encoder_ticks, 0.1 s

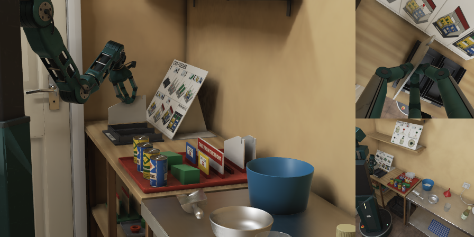R joints -1 28 97 21 -83 127, 618 19 132, 30 -18 -94, -61 -79 -4, 1, tips 0 -12 153, 6 3 152, -6 3 152. Torso joints 723. Base. Camera -1314 -1400 587, 83 51 -22, 52 -85 1
2041,2366,3155,2290,1099,3494,1,0,-12,153,6,3,152,-6,3,152,723,0,0,2048

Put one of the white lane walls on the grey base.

2049,2350,3154,2310,1124,3479,0,0,2,145,-9,-5,142,9,-6,141,723,0,0,2048
